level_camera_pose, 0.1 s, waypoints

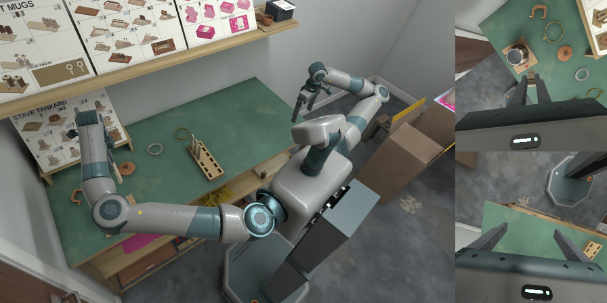R 444 930 1013, 0 100 0, -72 0 -69, 128. L -430 907 626, 0 100 -1, -20 1 98, 21. Base. Camera 1226, 4 78 62, 100 -6 0
R611733503500600500428500431128 L392727406500600499480501598021 B500500500

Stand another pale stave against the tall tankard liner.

L365732388500600500491500600000 B500500501
